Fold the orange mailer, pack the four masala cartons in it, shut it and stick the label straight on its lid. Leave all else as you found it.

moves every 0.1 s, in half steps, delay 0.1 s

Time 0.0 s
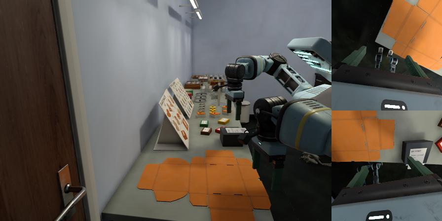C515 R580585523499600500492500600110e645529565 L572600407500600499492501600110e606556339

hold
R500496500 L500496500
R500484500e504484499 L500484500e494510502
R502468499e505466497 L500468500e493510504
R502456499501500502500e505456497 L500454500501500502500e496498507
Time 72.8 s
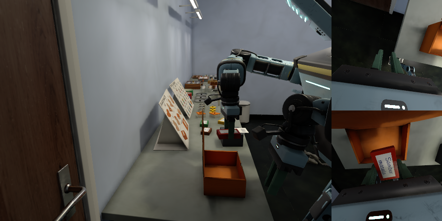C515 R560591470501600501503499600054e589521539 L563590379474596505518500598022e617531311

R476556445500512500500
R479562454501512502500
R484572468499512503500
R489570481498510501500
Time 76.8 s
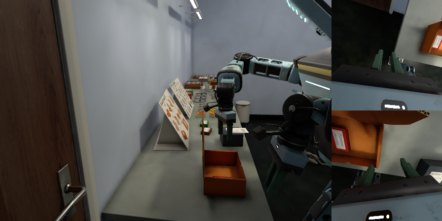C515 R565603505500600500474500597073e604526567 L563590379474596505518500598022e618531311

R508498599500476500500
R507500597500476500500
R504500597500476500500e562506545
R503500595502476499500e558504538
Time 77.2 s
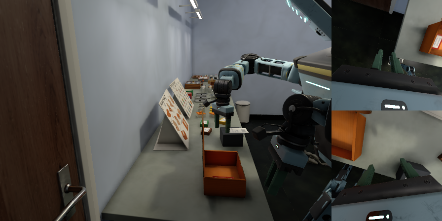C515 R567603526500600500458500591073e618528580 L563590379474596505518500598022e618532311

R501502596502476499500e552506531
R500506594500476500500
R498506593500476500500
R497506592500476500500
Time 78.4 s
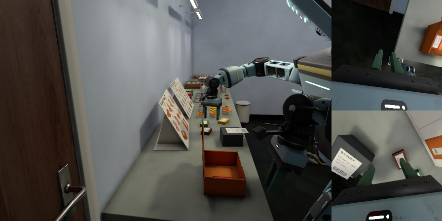C515 R565608586500600501417499556070e639535592 L563590379474596505518500598022e618532311

R486542565500476500500
R488550553501478502500
R493534529501486502500
R498512508
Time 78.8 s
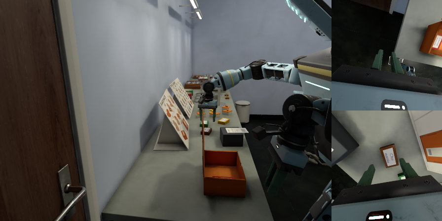C515 R562617600500600500409500541070e635539590 L563590379474596505518500598022e618532311

hold
hold
R500500500
hold
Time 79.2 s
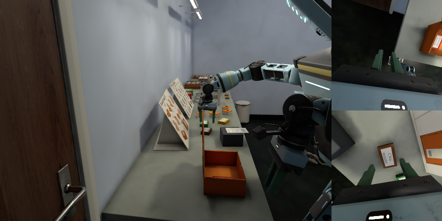C515 R562618601499600501408499539070e635539590 L563590379474596505518500598022e618532311

R498522501500500500496e488500495
R497562502
R498582504500498500496
R499578503
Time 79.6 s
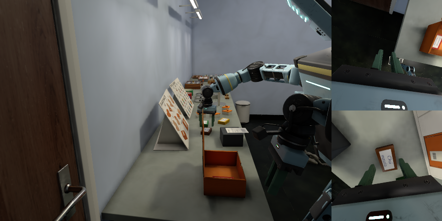C515 R561627601500600501408499539062e632541589 L563590379474596505518500598022e618531311

R498550501500500500496
R500522500
R500502500500500500496
R500498500
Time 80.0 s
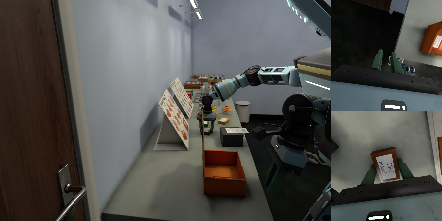C515 R561636602500600500408500539055e629546587 L563590379474596505518500598022e618531311

R500500500500500500496
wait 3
R500498500500500500506
hold
R500498500
R500498500
hold
hold
R504454486500510500500
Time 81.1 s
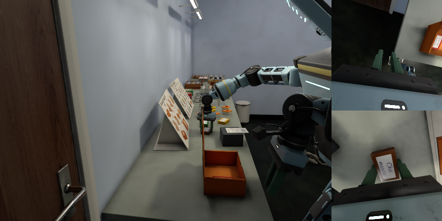C515 R561636602500600500408500539054e629546587 L563590379474596505518500598022e618531311

R507410468500520500500
R511400443501524502500e540450519
R516420422502524499500e532458512
R515438409501524497500e520472507
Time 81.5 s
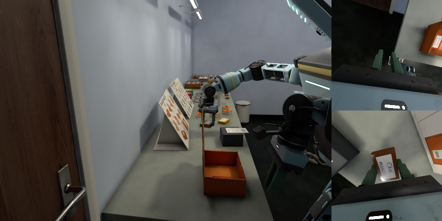C515 R563619593499600501414498551054e635539590 L563590379474596505518500598022e618531311

R514450403499524498500e511480503
R514460398499524498500e499482498
R510464396500524500500e490482494
R509476394499524498500e479488491
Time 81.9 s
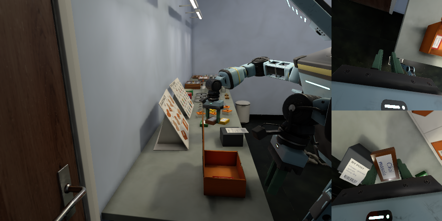C515 R566609572500600501425499566054e638534591 L563590379474596505518500598022e618531311

R504478394498524501500e469484485
R504484397500524500500e462484482
R502484398500524500500e455484477
R502490398499524498500e447486470
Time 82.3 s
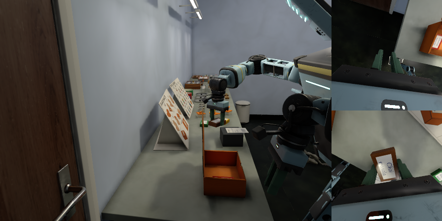C515 R567604549500600502438499578054e632530588 L563590379474596505518500598022e618531311

R499488397498524501500e443482464
R498492398500524500500
R494494400500524500500
R491496399500524500500
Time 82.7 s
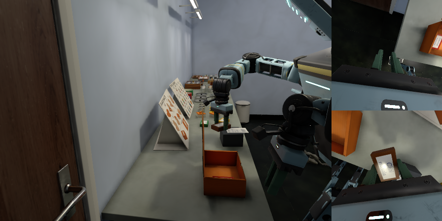C515 R566602527500600502452499588054e619527581 L563590379474596505518500598022e617531311

R492498401498524501500e438490443
R491500402498524501500e440488438
R487498404500524500500e442492434
R486500407500524500500e445500430
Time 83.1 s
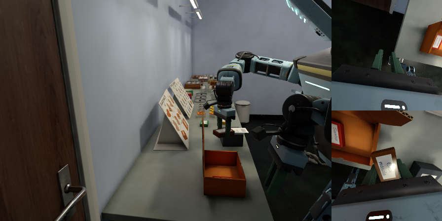C515 R564602505500600501469499595054e605525568 L563590379474596504518500598022e617532311

R486504407500524500500e450498427
R485506408500524500500e452502424
R481504410498524501500e457502421
R481510410498524501500
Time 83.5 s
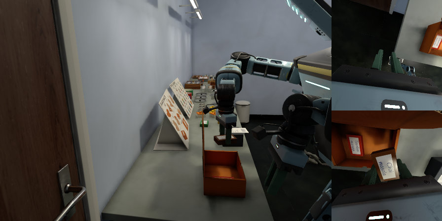C515 R561603485501600501486499599054e594524552 L563590379474596505518500598022e618531311

R478508412498524501500
R477516414500524500500
R476520417500524500500
R478532425501522502500e480526424
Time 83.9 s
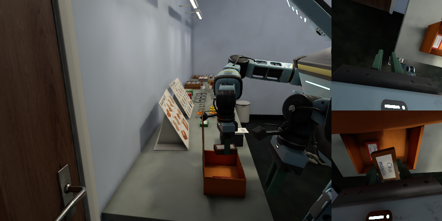C515 R556606466501600501505499600054e586527535 L563590379474596504518500598022e617531311

R479540438499520503500e486524434
R487528464498514501500
R494508490
hold
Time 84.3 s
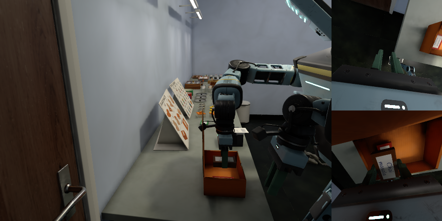C515 R552612455501600501517499598054e583532521 L563590379474596505518500598022e618532311

hold
hold
hold
hold
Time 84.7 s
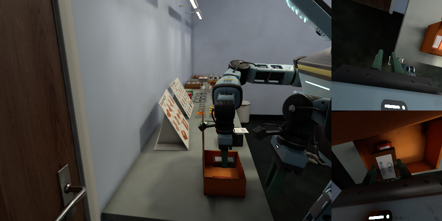C515 R553612455501600500517500598054e583533521 L563590379474596505518500598022e618532311

R500502500
hold
R500500500
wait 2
R503544501
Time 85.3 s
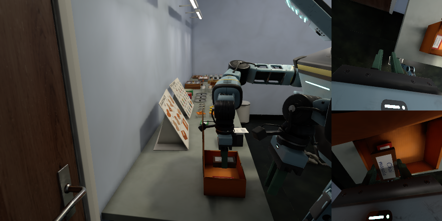C515 R553612455501600500517500599054e583533521 L563590379474596505518500598022e618532311

R504584500
R506588499
R502560499501500502519e499530487
R502532499
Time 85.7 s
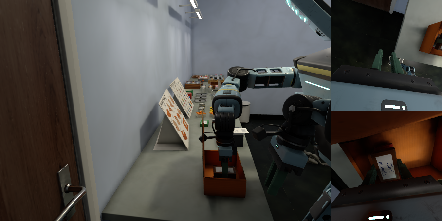C515 R553625455501600500517500598054e583541520 L563590379474596505518500598022e618532311

R502510499
hold
hold
hold
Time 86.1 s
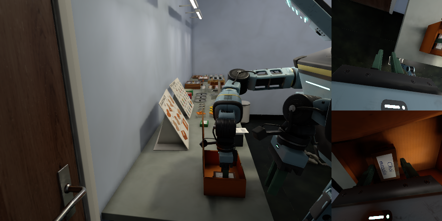C515 R554630455500600501517499599073e583543518 L563590379474596505518500598022e618532311

R500454500
R501412506
R507408537500494500500e509440552
R518438573499488498500e516448576
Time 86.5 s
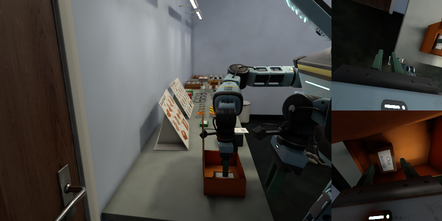C515 R554618456500600501517499599073e583537521 L563590379474596505518500598022e618532311

R522458596499484498500
R525474605500484500500
R527482604500484500500
R528484606501484497500e544482594
